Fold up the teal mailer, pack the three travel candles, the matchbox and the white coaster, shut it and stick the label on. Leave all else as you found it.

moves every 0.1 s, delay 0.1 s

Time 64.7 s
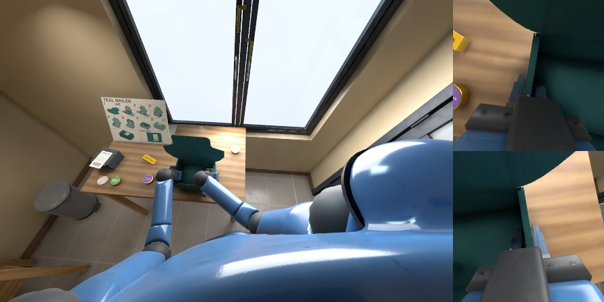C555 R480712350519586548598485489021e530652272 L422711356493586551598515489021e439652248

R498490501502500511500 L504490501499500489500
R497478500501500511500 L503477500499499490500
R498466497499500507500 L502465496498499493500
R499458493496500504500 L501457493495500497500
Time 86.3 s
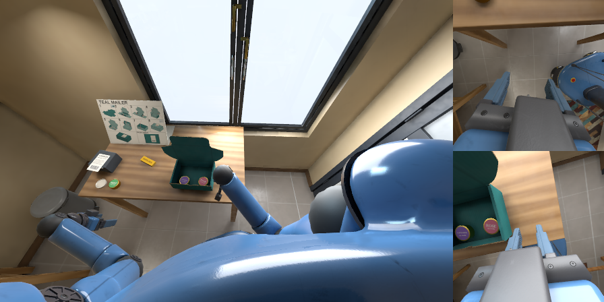C555 R497684331503594534599500489032e547654256 L351701286507597525596501472076e419650237

B498542457
B497546453
B497548450
B497549449
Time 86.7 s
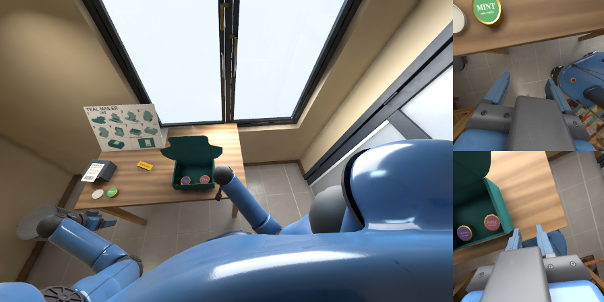C555 R497684331504594534599500489032e548654257 L352701286507597525596500472076e420650237

B498550448
B498550448
B498548450
B497544454
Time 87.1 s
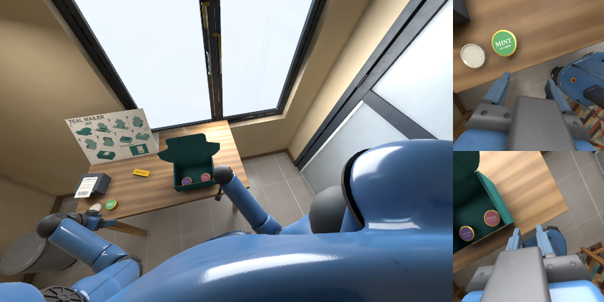C555 R497684332504594534599500489032e548654257 L352701287507597525596500472076e420650238

B497540459
B498534464
B498528471
B498521478
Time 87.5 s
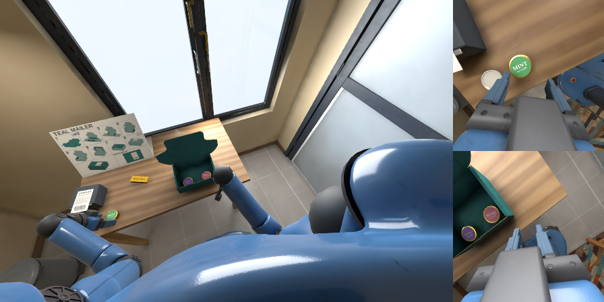C555 R497684332504594534599500489032e548654257 L352701287507597525596500472076e420650238

B499514485
L501499500 B500506493
hold
hold
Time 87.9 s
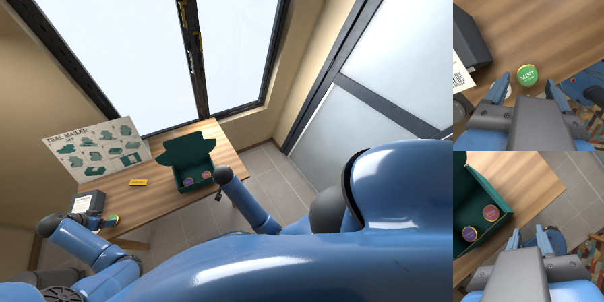C555 R498684332504594534599500489032e549654257 L352702286507597525596500472076e421650238

hold
hold
hold
hold
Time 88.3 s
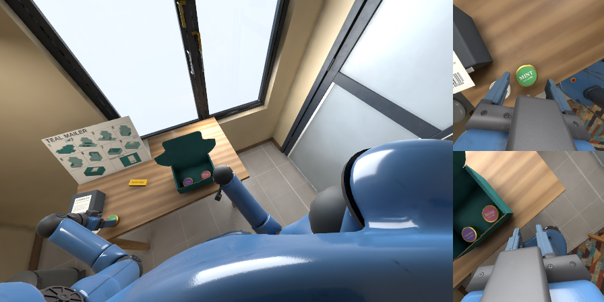C555 R497684331504594534599500489032e547654257 L352701286507597525596500472076e419650237

hold
hold
L501513502
L500526504500501500500
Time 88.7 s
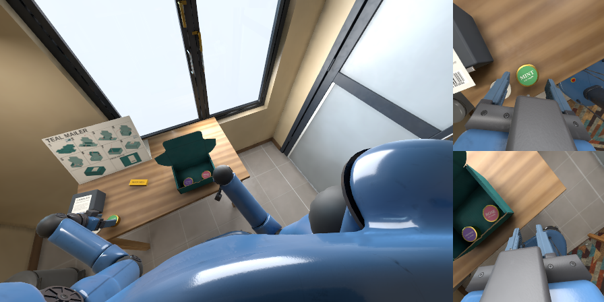C555 R497684331504594534599500489032e548654257 L352701286507597525596500472076e420650237

L500526503
L500520501
L500513500
L500506500
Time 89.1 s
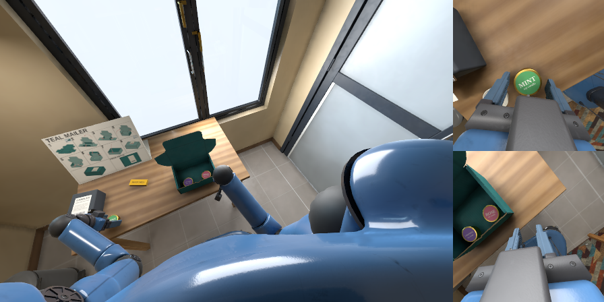C555 R497684331504594534599500489032e548654257 L352712287508597525596500471076e420650238

L500502500
hold
hold
L500500500500500500479
hold
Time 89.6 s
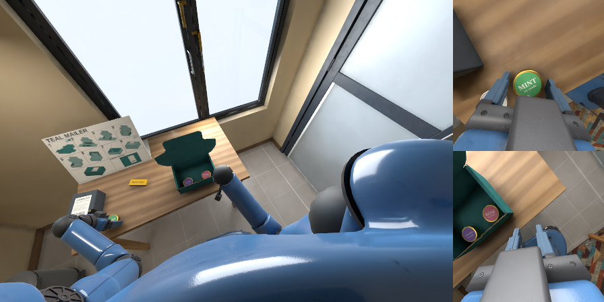C555 R497684331504594534599500489032e548654257 L352714288507597525596500471076e419650238

hold
hold
hold
hold
hold
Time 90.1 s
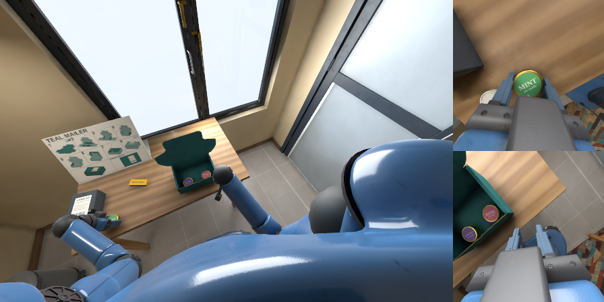C555 R497684331504594534599500489032e548654257 L352714288507597525596500471058e419650238

hold
L500500500500500500496
hold
L500500499
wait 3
L500493500
L501484500
L503470503
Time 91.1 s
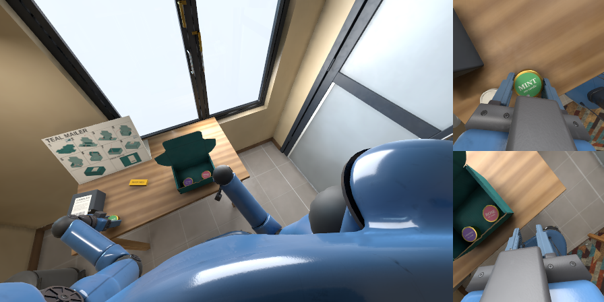C555 R497684331504594534599500489032e548654257 L352713287507597525596500471057e420650238

L509460507500499500500
L520461514500496500500
L530467522500494499500
L534470526500494499500
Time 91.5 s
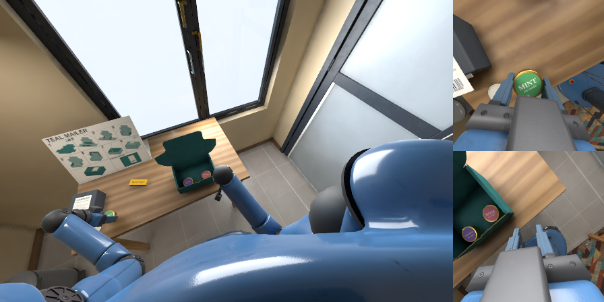C555 R497684331504594534599500489032e548654257 L357698291506597525597501474057e423651238

L535471526500494500500
L536474526500494500500
L537478527501494499500
L538482528501493499500
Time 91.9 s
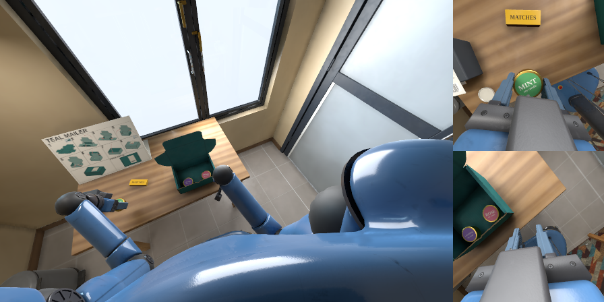C555 R497684331504594534599500489032e548654257 L372685302503597525599501484057e429652238

L538487529500493499500
L540492529500493499500
L541497530500492500500
L541500530500492500500
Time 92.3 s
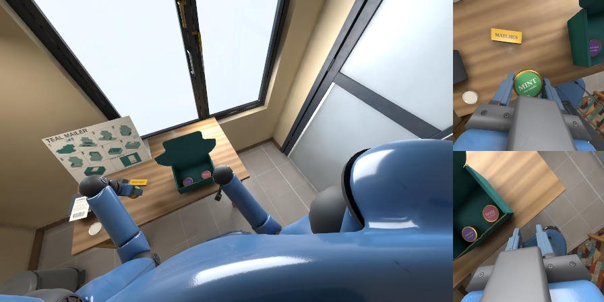C555 R497684331504594534599500489032e548654257 L389679315501597526600500495057e433652240

L541502530501493500500
L541503530501493500500
L541505530501492499500
L541507530500492499500
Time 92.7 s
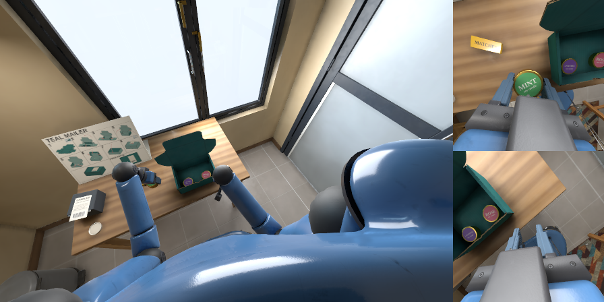C555 R497684331504594534599500489032e548654257 L408680328497597526600501507057e436652244

L541508531500493500500
L541508530501493500500
L541507530501492499500
L541507530500492499500
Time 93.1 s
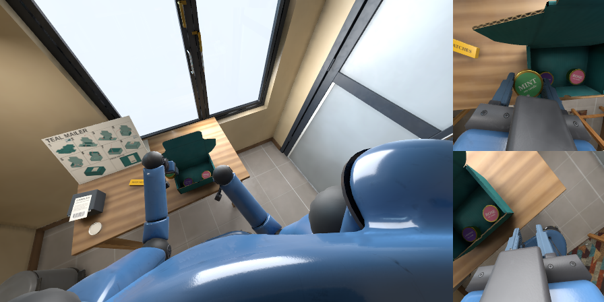C555 R497684331504594534599500489032e548654257 L427683342494597525598501519057e440651251

L541508530500493500500
L541508530501493500500
L541507530501493500500
L541507529500493499500
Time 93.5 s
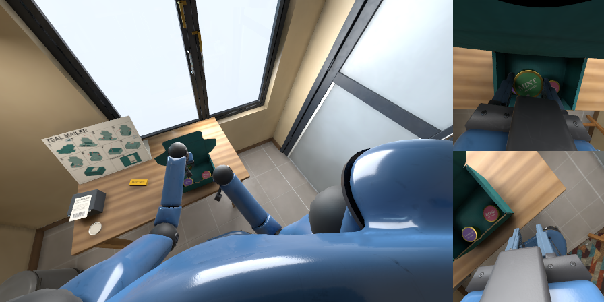C555 R497684331504594534599500489032e548654257 L445687355492597525595501530057e445647263

L538506527500493499500
L523503517
L507500505
hold
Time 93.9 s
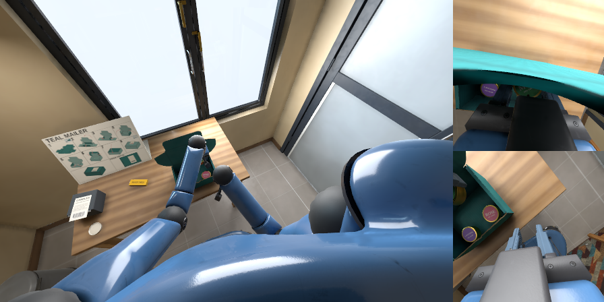C555 R497684331504594534599500489032e548654257 L460690366489597524592500539057e452640274

L499499499500499500500
hold
hold
L500516500
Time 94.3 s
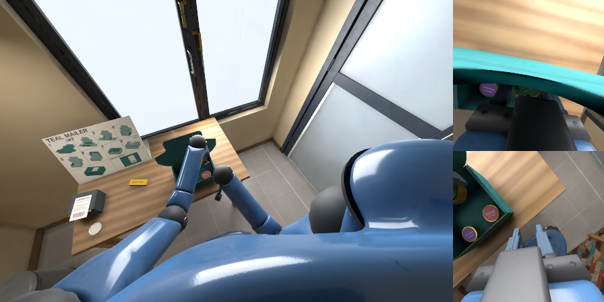C555 R497684331504594534599500489032e548654257 L461690366490597524592500540057e452640274

L500532500
L499538500
L500537500
L500531500
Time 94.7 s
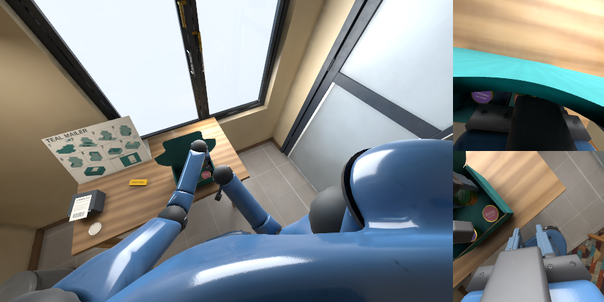C555 R497684331504594534599500489032e548654257 L460701366489597523592500540057e452640274

L500522500
L500513499
L500507499500500500510
L500503499500500500509
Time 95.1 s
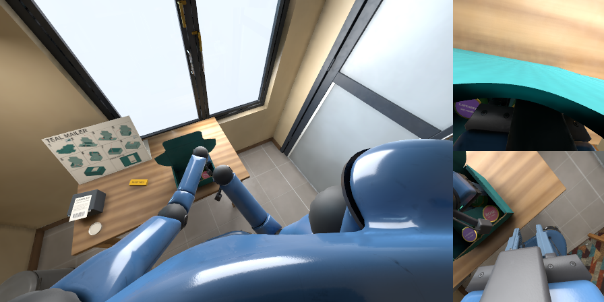C555 R497684331504594534599500489032e548654257 L460712366489597524592500540057e452639275

hold
L500500500
hold
hold
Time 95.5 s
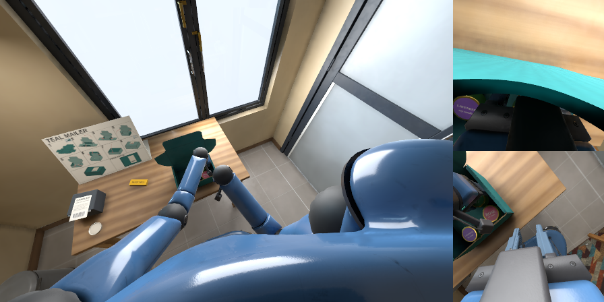C555 R497684331504594534599500489032e548654257 L460713366489597524592500540066e452639276

hold
hold
L500492500
L500482500
L500470499
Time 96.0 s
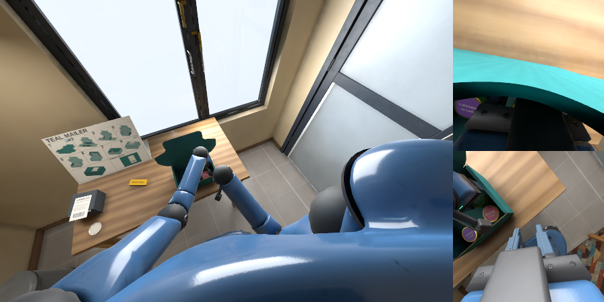C555 R497684331504594534599500489032e548654257 L460711366490597524592500540066e452639275

L498462497
L484465489
L469473479500500500505
L462477474
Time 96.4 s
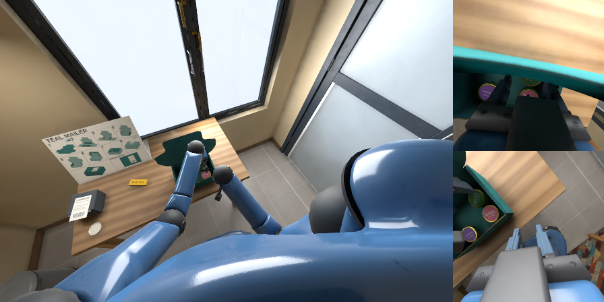C555 R497684331504594534599500489032e547654257 L455696363490597524592500540066e450642271

L461478473
L461479473
L461481473
L460485473
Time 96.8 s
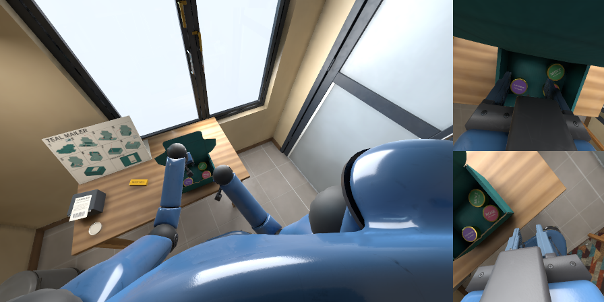C555 R497684331504594534599500489032e548654257 L439686351490596524592499539071e444648260

L459489472
L459493472
L459497472499500500504
L459501471
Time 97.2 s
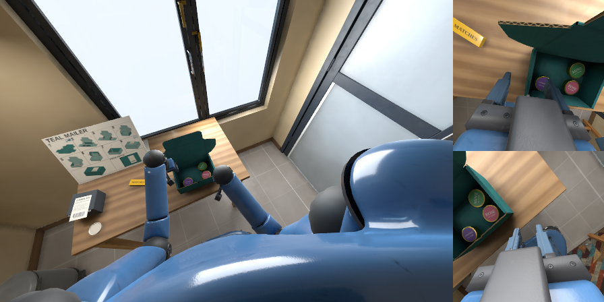C555 R497684331504594534599500489032e548654257 L421681339490597524592500539075e439651251

L458504471500500501500
L458506471
L459507471
L459508471
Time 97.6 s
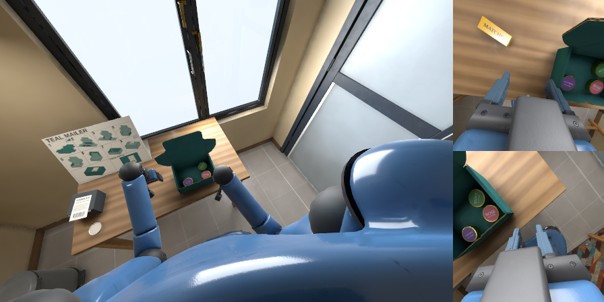C555 R497684331504594534599500489032e548654257 L402683326490597524592500539075e437652243

L459509472
L459510472
L459511472
L459511471
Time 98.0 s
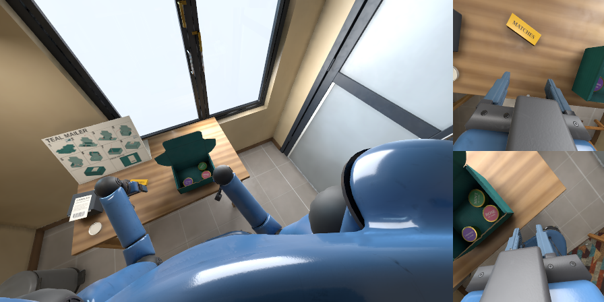C555 R497684331504594534599500489032e548654257 L383688313490597524592500539075e435653238

L460511472
L459512472
L459512472
L459511472
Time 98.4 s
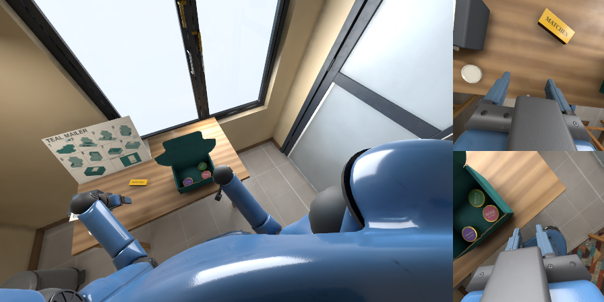C555 R497684331504594534599500489032e548654257 L365693300490597524592500539075e432653236

L460511471
L459511471
L459510472
L459510472
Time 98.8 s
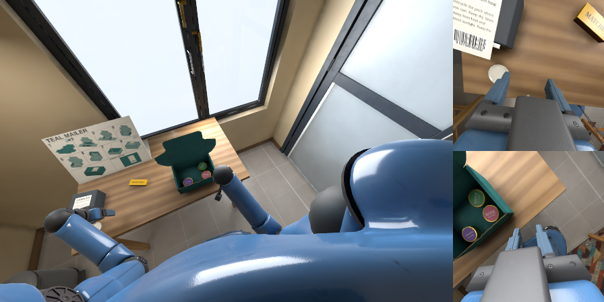C555 R497684331504594534599500489032e548654257 L347698288490597524592500539075e424652237

L462510474
L477506484
L493501495
hold
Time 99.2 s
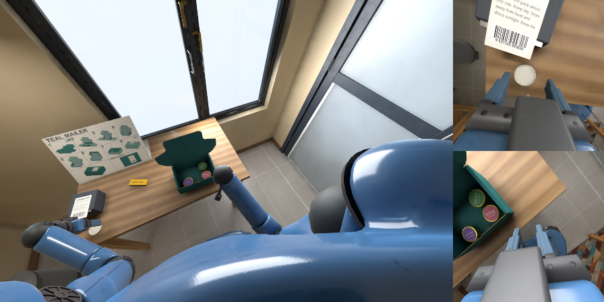C555 R497684331504594534599500489032e548654257 L334702279490597524592500539075e415649237

hold
hold
hold
L496514499
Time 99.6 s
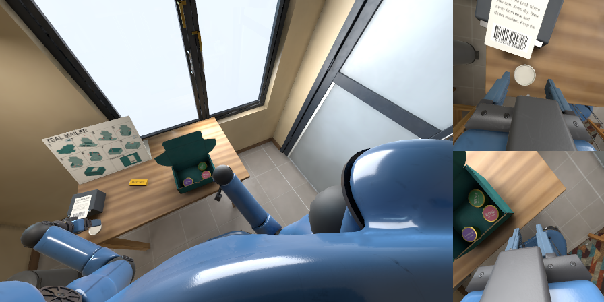C555 R497684331504594534599500489032e548654257 L334702279490597524592500539075e415649237

L494526499
L496525500
L498520500
L500513500
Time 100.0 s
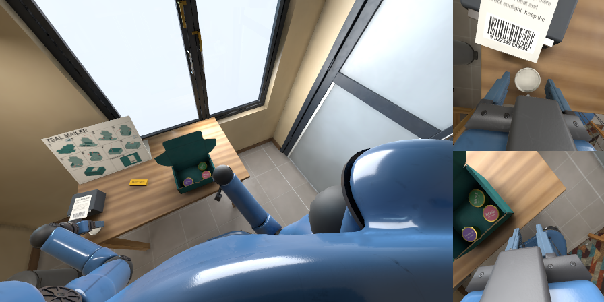C555 R497684331504594534599500489032e548654257 L332711279490597524592500539075e413648237

L501506500
L501502500
hold
hold
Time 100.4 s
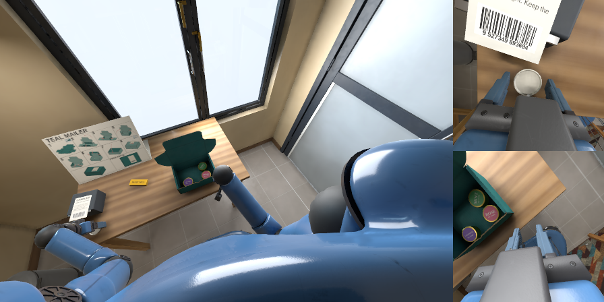C555 R497684331504594534599500489032e548654257 L332714279490597524592500539075e413648237

L500500500500500500478
hold
hold
hold
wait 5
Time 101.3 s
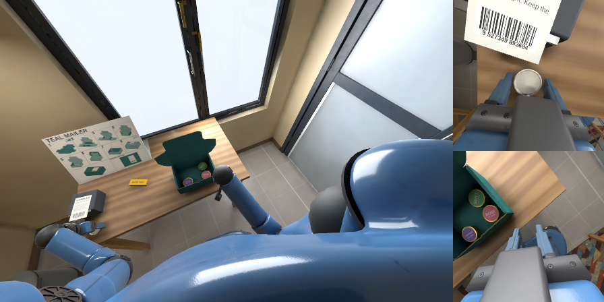C555 R497684331504594534599500489032e548654257 L332714279490597524592500539059e413648237

hold
hold
L500500500500500500496
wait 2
L500493500
L501484500
L505473501
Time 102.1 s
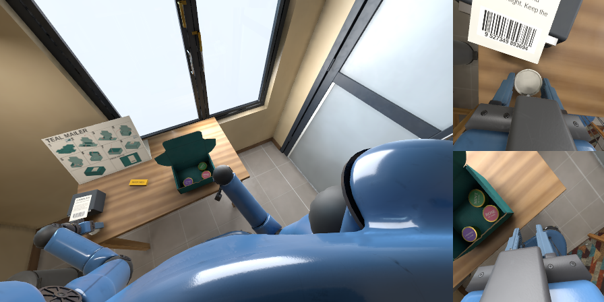C555 R497684331504594534599500489032e548654257 L332712279489597524592500539056e413648237

L512466505
L527475512
L540488518
L545494522
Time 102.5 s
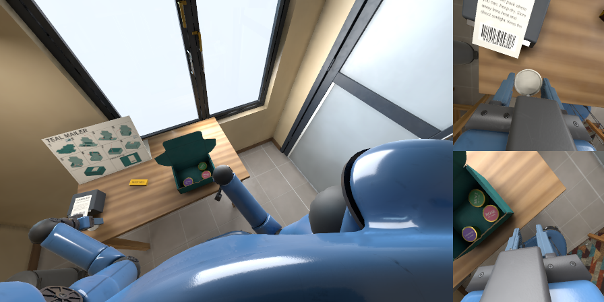C555 R497684331504594534599500489032e548654257 L341701283489597524592500539056e418650237

L544495525
L543495528
L541495531
L540495532
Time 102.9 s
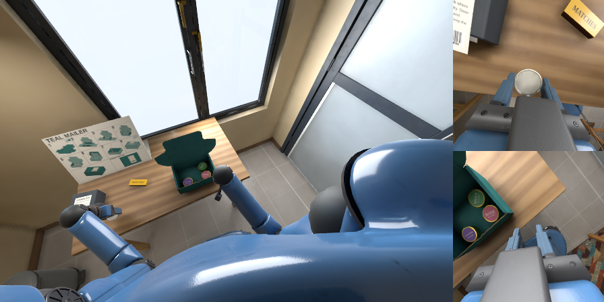C555 R497684331504594534599500489032e548654257 L360698294489597523592501540056e430653235

L539494532
L539494532
L540494533
L539494533
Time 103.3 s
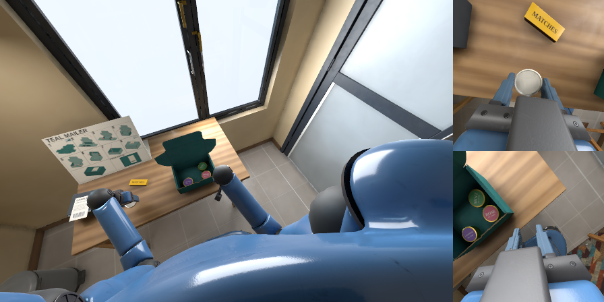C555 R497684331504594534599500489032e548654257 L378696308489597524592501540056e435653235

L539494533
L539494533
L539494533
L539495533
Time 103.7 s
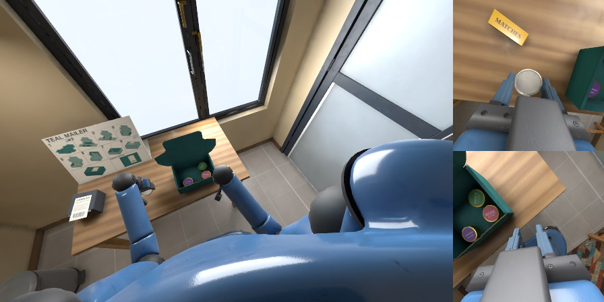C555 R497684331504594534599500489032e548654257 L396693323489597524592501540056e437653238

L539495533
L539495533
L540495533
L540496532
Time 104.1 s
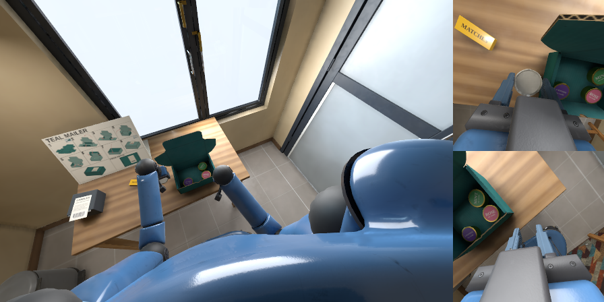C555 R497684331504594534599500489032e548654257 L413691338489597524592501539056e438652247

L540497532
L539498532
L537497530
L523498518
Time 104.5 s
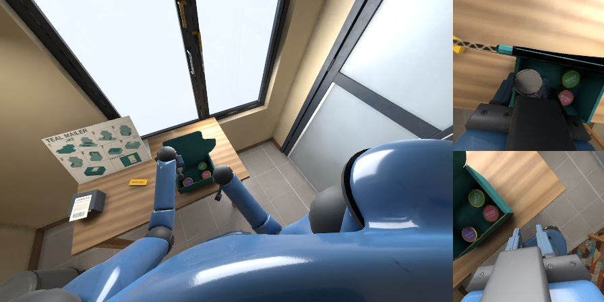C555 R497684331504594534599500489032e548654257 L431690353489597524592501539056e441648258

L507499505
hold
hold
hold
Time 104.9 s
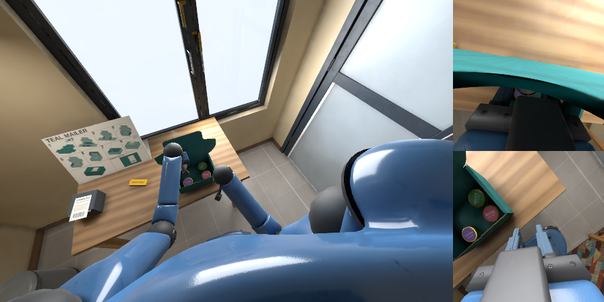C555 R497684331504594534599500489032e548654257 L435690355490597524592500539056e442647263

hold
L500516500
L500532500
L500538499
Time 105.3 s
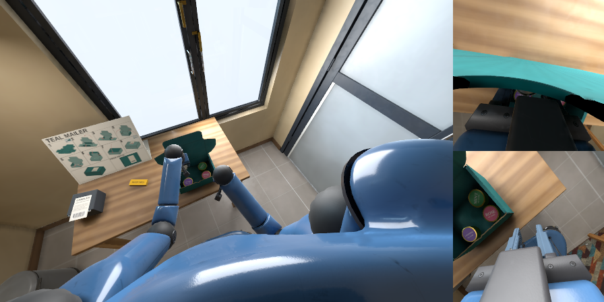C555 R497684331504594534599500489032e548654257 L435695355490597524592500539056e442647262

L500537499
L500531499
L500522500
L500513500
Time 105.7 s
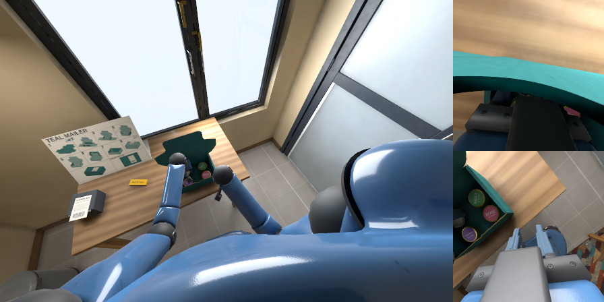C555 R497684331504594534599500489032e548654257 L435710355490597524592500539056e443647261

L500507500500500500510
L500503500500500500509
L500500500
hold
